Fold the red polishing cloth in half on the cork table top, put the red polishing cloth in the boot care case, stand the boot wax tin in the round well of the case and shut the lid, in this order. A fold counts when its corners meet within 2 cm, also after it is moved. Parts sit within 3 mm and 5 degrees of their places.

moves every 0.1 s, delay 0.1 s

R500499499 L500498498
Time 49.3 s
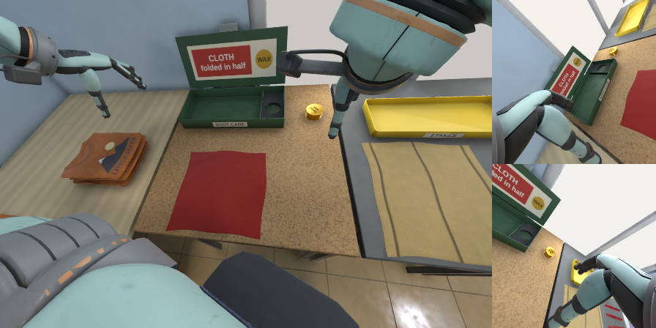C558 R535557308500600500550500587081t513490603i518589604m503590605e587498249 L428554329500600500450500414080t513510603i518411604m503411605e371544263

L500499499
R501500498e500499501 Le499497500
Re499497501 L501499499
Re498495501 Le498492498
R500500499e498494502 Le497490497
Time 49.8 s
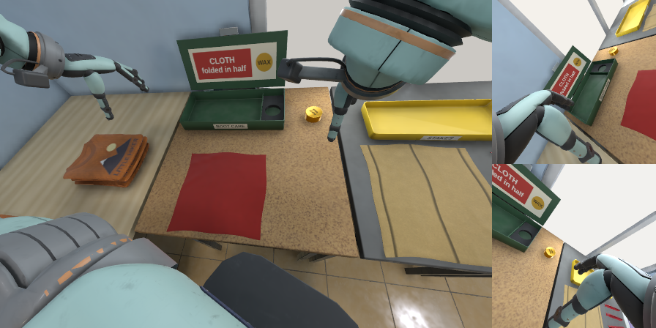C557 R536560309500600500550500587081t513490603i518589604m503590605e587500250 L429557331500600500450500414080t513510603i518411604m503411605e371545263

Re497492501 Le497488497
Re497492501 Le497487497
Re497493501 Le497487497
Re497492501 Le497487497
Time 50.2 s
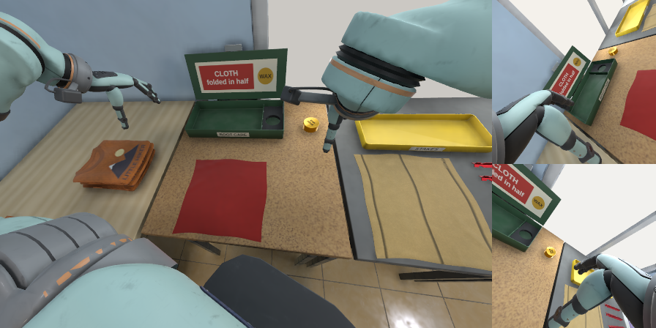C555 R539569314500600500550500587081t513490603i518589604m503590605e588504254 L432566336500600500449500414080t513510603i518411604m503410605e372548266

R501500498e497492501 Le497487497
Re496491501 Le497486497
R500499498e496492501 Le497485497
Re496493501 L500498498e498486498
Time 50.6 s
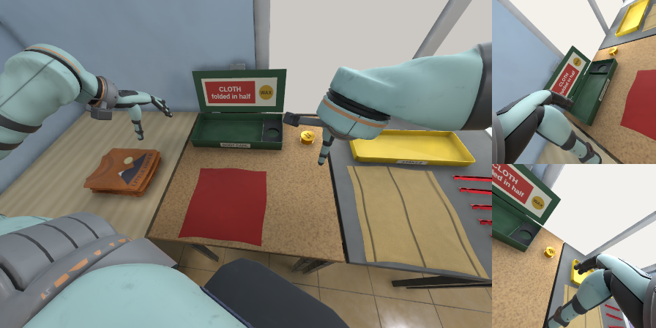C553 R542580319500600500550500586081t513490603i518589604m503590605e590511259 L436577341500600500449500414080t513510603i518411604m503411605e374553270

Re497495501 Le498490499
R501498499e497496501 Le499492500
Re499497500 L501497499
hold
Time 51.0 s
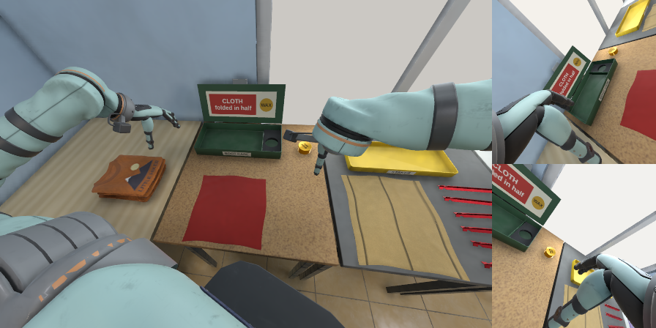C552 R544588322500600500551500586081t513490603i518589604m503590605e591517263 L438585344500600499449499414080t513510603i518411604m503411605e376556273

hold
L500498498
hold
hold
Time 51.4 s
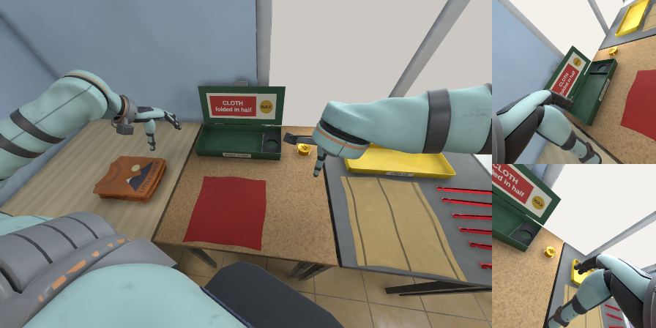C551 R544588322500600500550500586081t513490603i518589604m503590605e591517263 L438585344500600499449500414080t513510603i518411604m503411605e376557273

B500500501
B500503509
B501508523
B502513538
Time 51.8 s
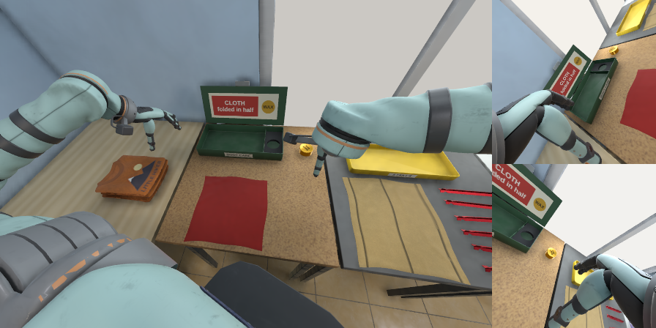C551 R544588322500600500550500586081t513490603i518589604m503590605e589517263 L437584345500600500449500414080t513510603i518411604m503411605e374557274

B502517551
B502521560
B502523566
B502523568
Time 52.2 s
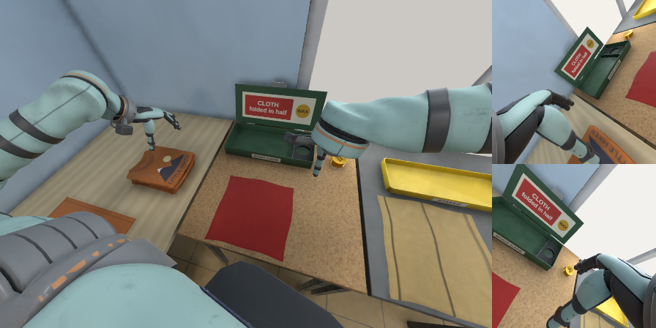C552 R544588322500600500550500586081t513490603i518589604m503590605e590517262 L437585344500600499449500414080t513510603i518411604m503411605e375557272

B502522565
B501519557
B501515546
B501511532
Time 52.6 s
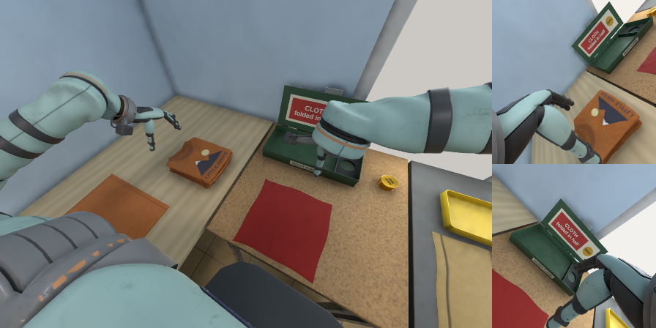C552 R545588322500600500551500586081t513490603i518589604m503590605e592517262 L438585344500600499449500414080t513510603i518411604m503411605e376557272

B501506517
hold
hold
hold
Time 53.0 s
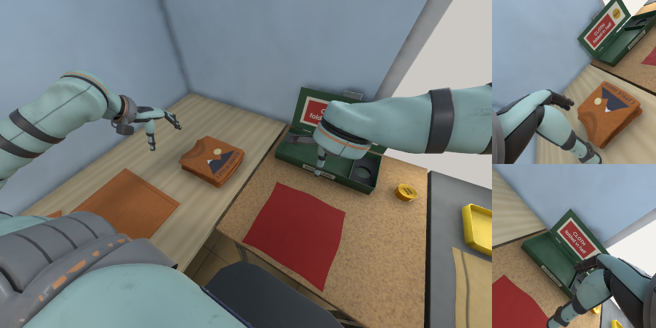C552 R545588322500600500551500586081t513490603i518589604m503590605e591517262 L438585344500600500449500414080t513510603i518411604m503411605e376556273

hold
hold
hold
hold
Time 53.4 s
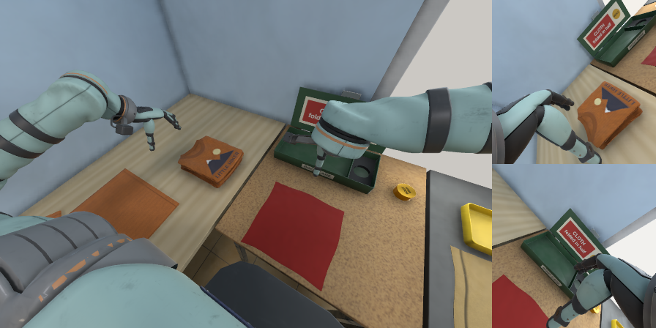C551 R544588322500600500550500586081t513490603i518589604m503590605e591517263 L438585344500600500449500414080t513510603i518411604m503411605e376557273

hold
hold
R499500497500501502500
R495502495498502505500
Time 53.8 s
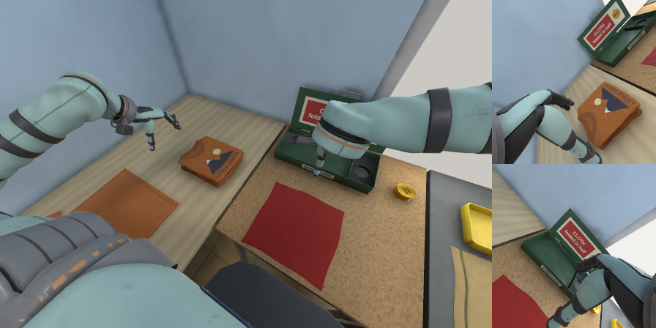C551 R544588322499600500551501586081t513490603i518589604m503590605e591517263 L438585344500600500449500414080t513510603i518411604m503411605e375557273

R490505493496503510500e503504500
R486507489494506516500e505505499
R481507486492509521500e508511499
R475506484490511526500e511515499
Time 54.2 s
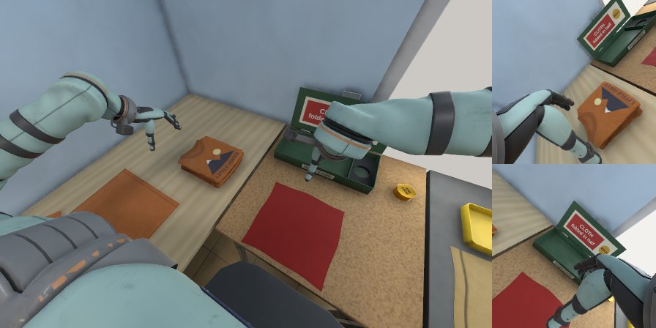C551 R537592318476597492556521580081t513490603i518589604m503590605e594520262 L438585345500600500449500414080t513510603i518411604m503411605e376557273

R470504482488515530500e511517499
R465498481485518535500e512519498
R462490482482522539500e514520496
R461482485479526543500e515522495
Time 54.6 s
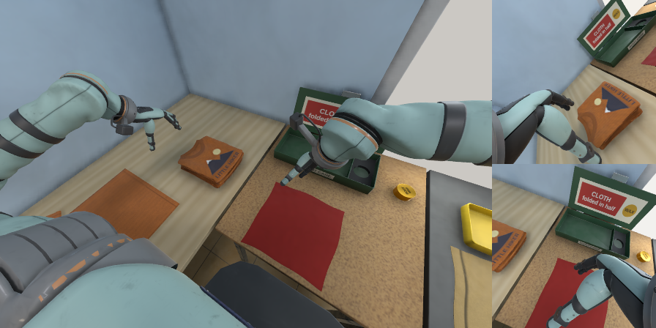C551 R520591310429569486553565554081t513490603i518589604m503590605e599528261 L438585345500600500449500414080t513510603i518411604m503411605e376557273

R462472490476529546500e515524494
R467462497472533548500e515524493
R474455505466537550500e514523492
R484452514460540552500e513524492
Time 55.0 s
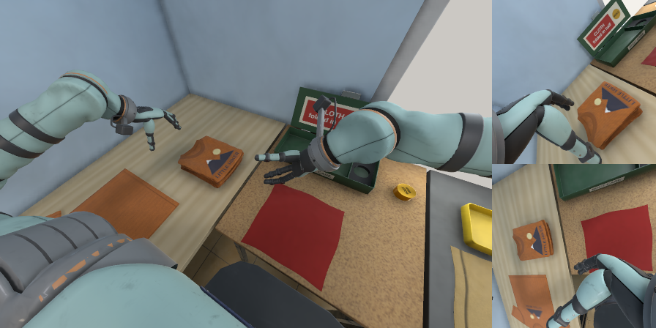C552 R504573310402503517503600500081t513490603i518589604m503590605e605537258 L438584344500600500449500414080t513510603i518411604m503411605e375557273

R496453523456541554500e510523493
R509461530451542555500
R523473535446542555500
R535488535444541556500
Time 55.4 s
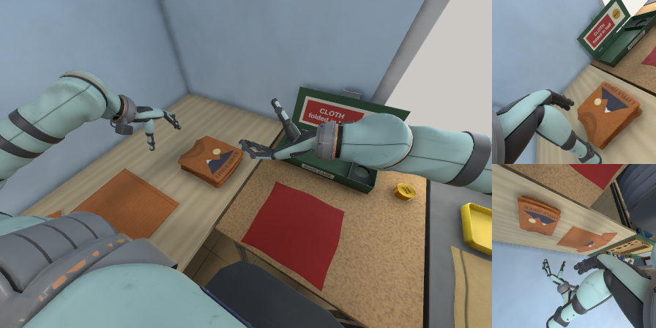C551 R509556326449477583420548464081t513490603i518589604m503590605e609545256 L438584344500600500449500414080t513510603i518411604m503411605e376557273

R543504530444541556500
R548521523445541555500e506520492
R549534512448541552500e505517492
R547543501451541548500e504517493
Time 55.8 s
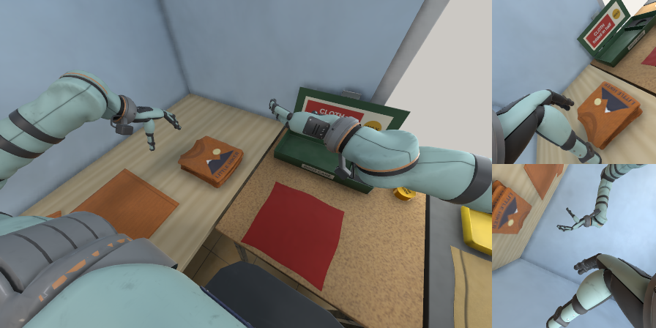C551 R531566337504541591412459522081t513490603i518589604m503590605e612553252 L438585345500600500449500414080t513510603i518411604m503411605e375557273

R543549489454542544500e504517493
R538551479458542537500e503515493
R532548470463540531500e502513494
R527543465467538524500
